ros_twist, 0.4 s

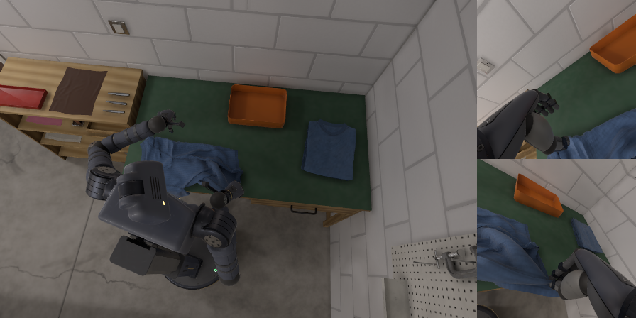R 302 -179 958, 0 0 -100, 94 -34 0, 0, tips 15 40 124, 22 50 125, 3 47 126, -12 47 122, -27 49 110. L 497 225 1053, 0 0 -100, -94 -34 0, 56, tips 15 -12 125, 21 -82 126, 4 -82 125, -13 -82 122, -27 -84 109. Base. Camera -34 -333 2361, 34 13 -93, 36 -93 0

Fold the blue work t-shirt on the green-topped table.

right_twist: {linear: {x: 0.000, y: -0.001, z: 0.000}, angular: {x: 0.00, y: 0.00, z: 0.00}}
right_gripper: {position: 0.000}
right_thumb: {thumb_x: 0.000, thumb_y: 0.000, thumb_z: 0.000}
right_index: {index_x: 0.000, index_y: 0.000, index_z: 0.000}
right_middle: {middle_x: 0.000, middle_y: 0.000, middle_z: 0.000}
right_ring: {ring_x: 0.000, ring_y: 0.000, ring_z: 0.000}
right_little: {little_x: 0.000, little_y: 0.000, little_z: 0.000}
left_twist: {linear: {x: 0.000, y: 0.000, z: 0.000}, angular: {x: 0.00, y: 0.00, z: 0.00}}
left_gripper: {position: 0.056}
left_thumb: {thumb_x: 0.000, thumb_y: 0.000, thumb_z: 0.000}
left_index: {index_x: 0.000, index_y: 0.000, index_z: 0.000}
left_middle: {middle_x: 0.000, middle_y: 0.000, middle_z: 0.000}
left_ring: {ring_x: 0.000, ring_y: 0.000, ring_z: 0.000}
left_little: {little_x: 0.000, little_y: 0.000, little_z: 0.000}
cmd_vel: {linear: {x: -0.056, y: 0.006}, angular: {z: -0.574}}
